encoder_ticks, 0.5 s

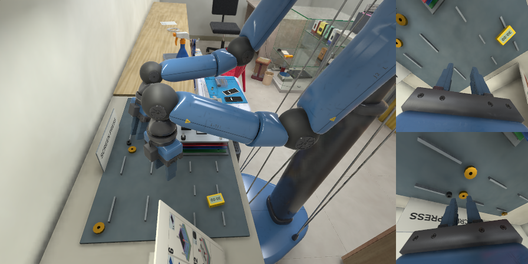R joints -18 26 63 11 -68 -24, 625 5 75, 28 28 -92, -64 76 4, 23. L joints -2 13 95 0 -108 41, 511 203 128, 0 0 -100, -64 77 0, 42. Torso joints 790. Base. Camera 470 555 593, -9 -73 -68, -100 6 6
1842,2340,2766,2177,1276,1776,23,2029,2197,3126,2047,820,2520,42,790,0,0,2048

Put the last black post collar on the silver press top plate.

1892,2429,2553,2291,1422,1532,23,2029,2196,3128,2048,819,2520,42,790,0,0,2048
